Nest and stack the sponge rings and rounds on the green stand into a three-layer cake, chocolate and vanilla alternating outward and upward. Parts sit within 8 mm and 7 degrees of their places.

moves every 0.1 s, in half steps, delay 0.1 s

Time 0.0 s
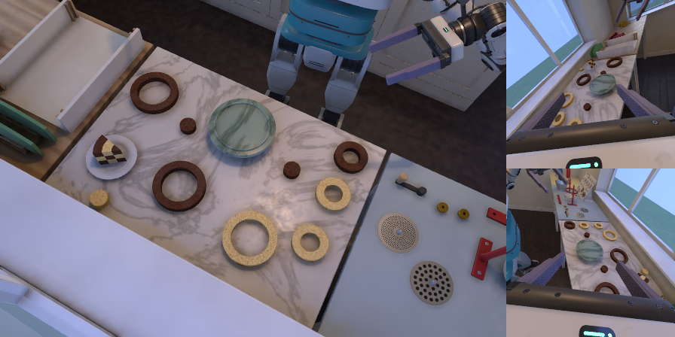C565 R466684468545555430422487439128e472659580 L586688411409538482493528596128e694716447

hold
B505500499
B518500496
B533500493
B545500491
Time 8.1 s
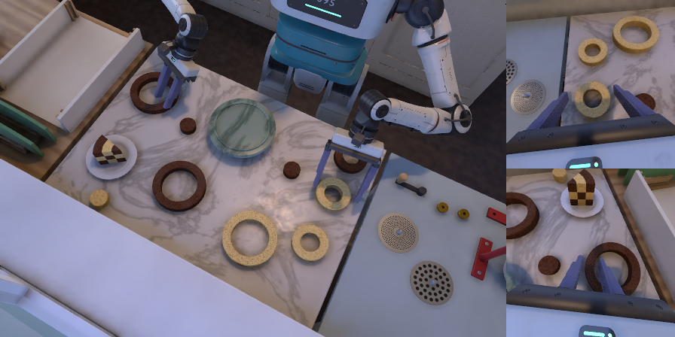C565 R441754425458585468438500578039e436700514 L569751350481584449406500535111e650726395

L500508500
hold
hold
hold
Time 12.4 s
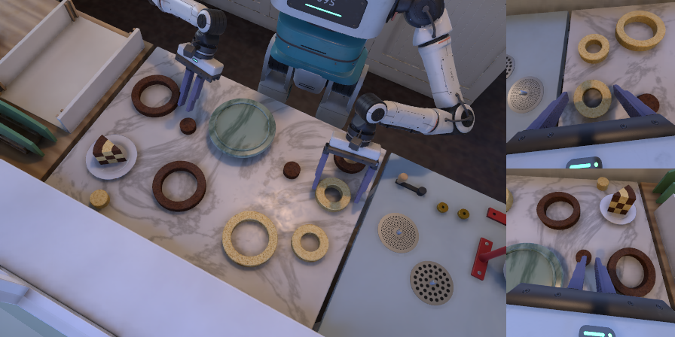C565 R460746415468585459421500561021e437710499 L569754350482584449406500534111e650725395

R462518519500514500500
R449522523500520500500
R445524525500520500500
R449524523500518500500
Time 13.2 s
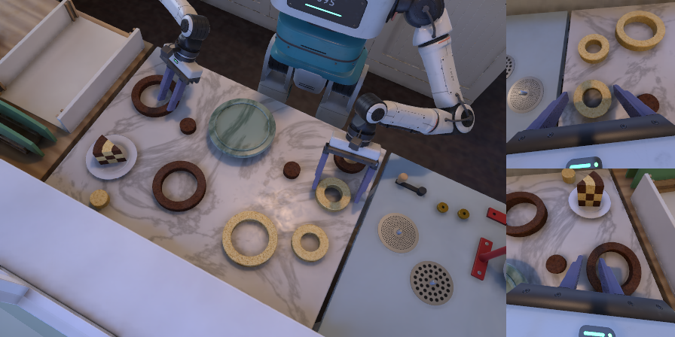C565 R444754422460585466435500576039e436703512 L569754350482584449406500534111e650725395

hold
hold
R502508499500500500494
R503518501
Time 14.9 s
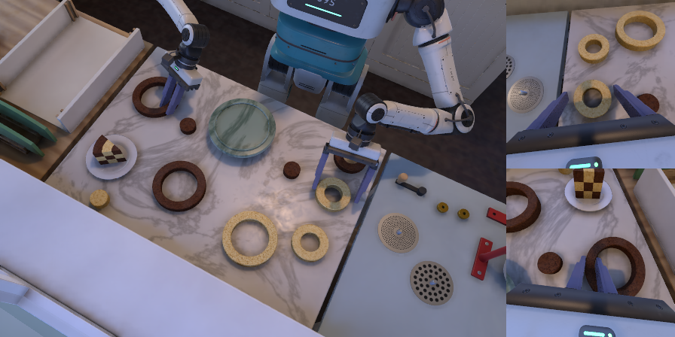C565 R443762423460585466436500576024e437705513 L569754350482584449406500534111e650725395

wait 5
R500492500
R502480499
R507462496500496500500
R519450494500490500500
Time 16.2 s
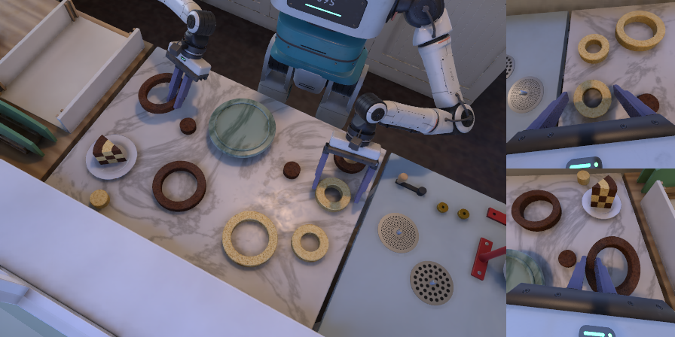C565 R453749420465585461427500568022e436706507 L569754350482584449406500534111e650725395

R597486468500470500500
R599492469500468500500e513520424
R597492470500468500500e511502425
R597492470500468500500e510492423
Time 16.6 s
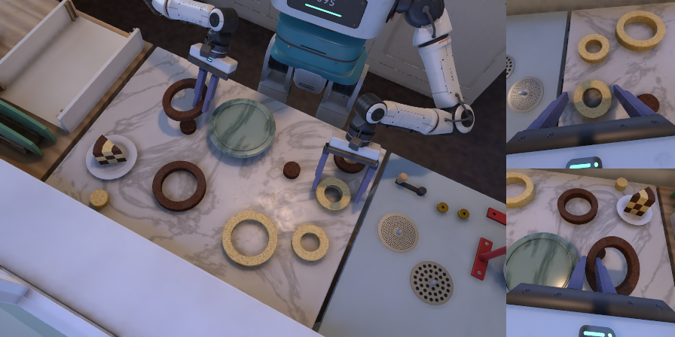C565 R475745413474585454413500549022e439714491 L569754350482584449406501534111e650725395

R600494471500468500500e513484420
R600494471500468500500e519480418
R598492472500470500500e524478418
R596494472501472497500e533486422
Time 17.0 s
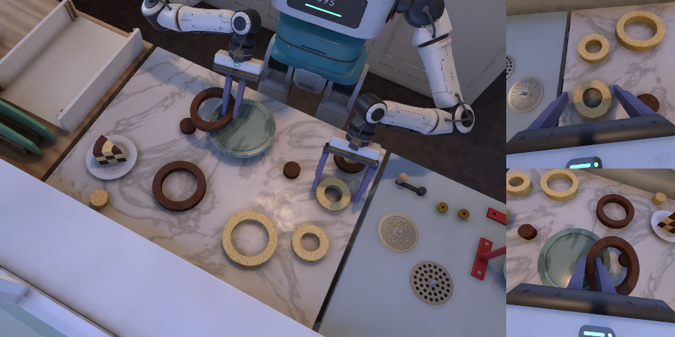C565 R494744407484585450404500530022e443711473 L569754350482584449406501534111e650725395

R584498474501478497500e534490432
R571504479499482498500e529484446
R546510487500488500500e518488467
R525514494500494500500
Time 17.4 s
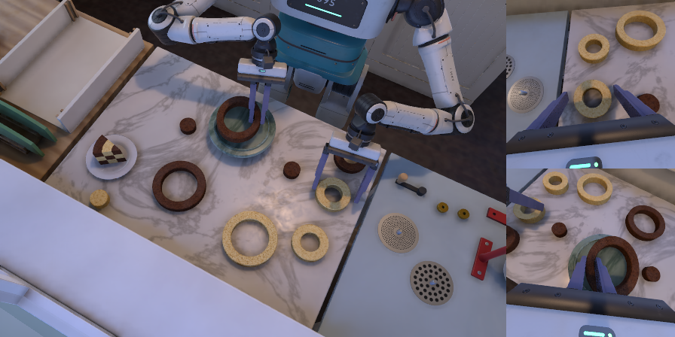C565 R516743401495585448400500509022e450708457 L569754350482584449406500534111e650725395

R510510499
R502506499
hold
hold
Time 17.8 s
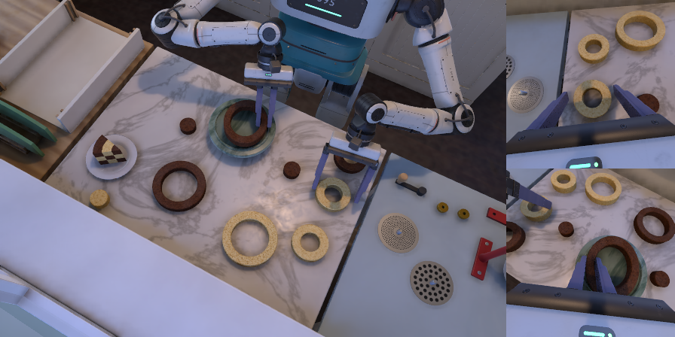C565 R519746400496585448400500507021e452708455 L569754350482584449406500534111e650725395

hold
R501504504
R503508508
R502512506
R501514502500500500514
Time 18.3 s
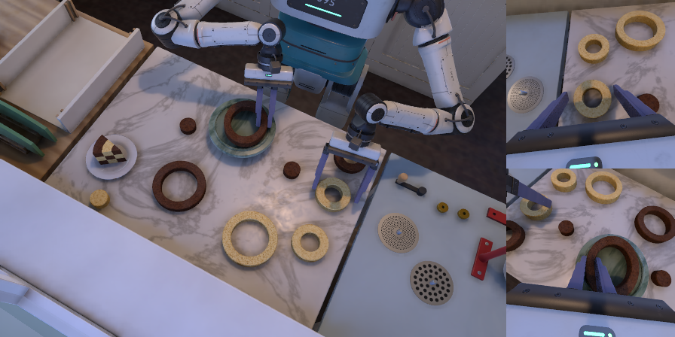C565 R519747401497585448400500507021e452709456 L569754350482584449406500534111e650725395

R500510500
hold
hold
hold
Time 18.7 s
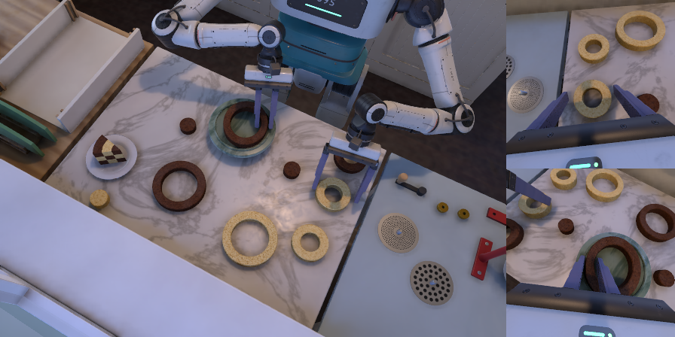C565 R519749401497585448400500507036e452710457 L569754350482584449406500534111e650725395

hold
R497488499 L499510503500500500495
R494474496 L499520504
R483464487498498501500 L501522502
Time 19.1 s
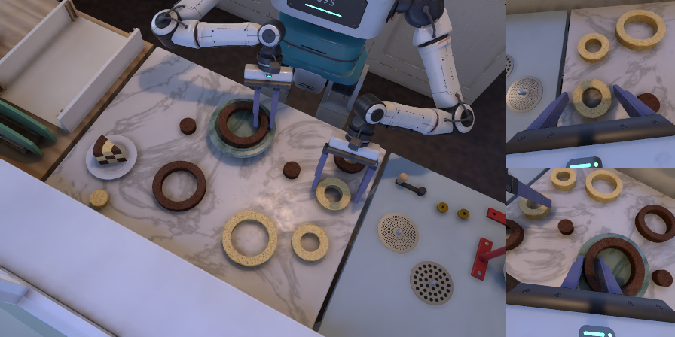C565 R519747401497585448400500507035e451709456 L569755350482584449406500534111e650725395

R471458476498494501500 L500520500
R460462469500492500500 L500514500
R455472464498492501500 L500506500500500500491
R465482471497494499500
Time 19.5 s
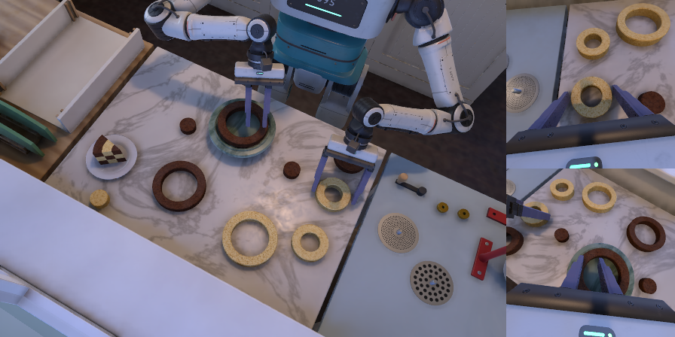C565 R513739396498585447400500503035e448704459 L569759350482584449406500534106e651726397

R477490480497496499500 L500500500500500500494
R488494489
L500500500500500500494
hold
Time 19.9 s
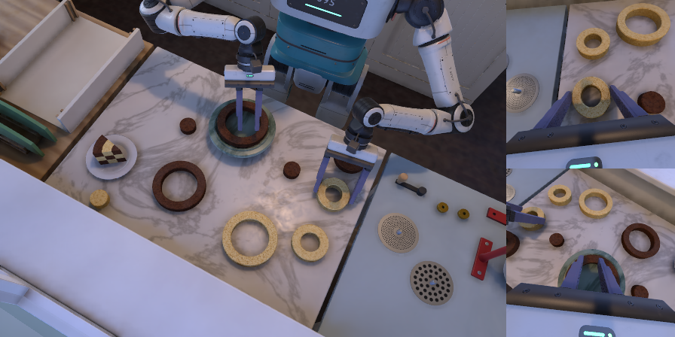C565 R507737392501584446400501500035e444702463 L569759350482584449406500534093e651726397

L500500500500500500495
hold
L500500500500500500494
hold
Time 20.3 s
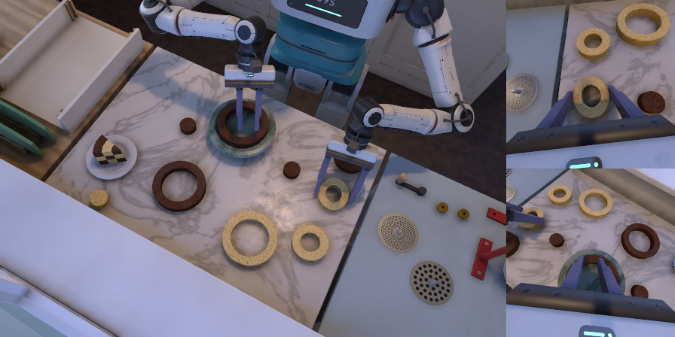C565 R507737392501584446400500500035e444702463 L569759350482584449406500534087e651726397

hold
hold
R489498493500498500525 L498490501
R477494482500496500500 L496478501
R463488470500494500500 L486462509500506500500
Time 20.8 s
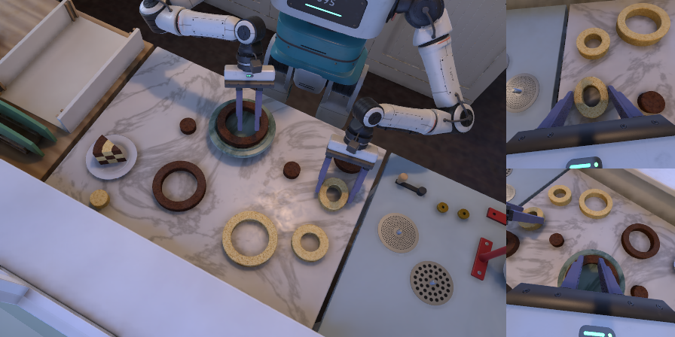C565 R507736391501584446400500499035e444702464 L569758350482584449406500534084e651726396

R449484460498490501500 L471454522500512500500e479478475
R437480451498488501500 L448454540500518500500e467470465
R429478444497486499500 L429458553500522500500e455466458
R426478442496484499500 L419466561500526500500e447464461
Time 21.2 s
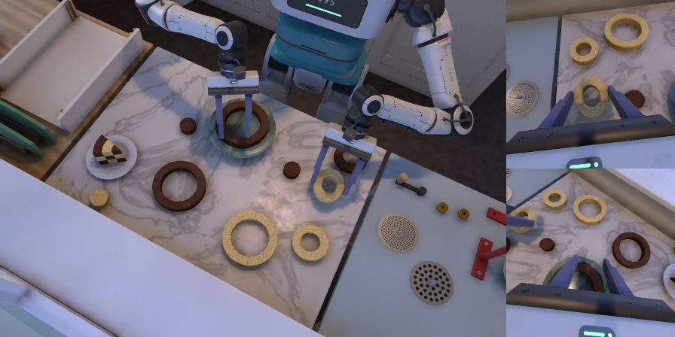C565 R496733382504584446400500492060e441699468 L562749355478584451409500542084e646722391

R427476444496484499500 L416472564500530500500e443468466
R435478450496486501500 L416476566500532500500e436482477
R446484457498490501500 L416478566503532501500
R462488468498494501500 L416476566503532501500
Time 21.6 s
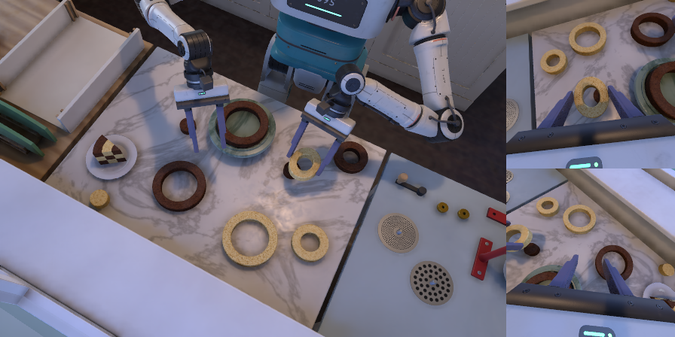C565 R480728370511583445402500480060e439696470 L544742369468584456420501560084e633716383

R474492479498496501500 L416476566500534500500
R486496490 L416476566500532500500
R494498496 L417476568501532502500
L416476566501530502500
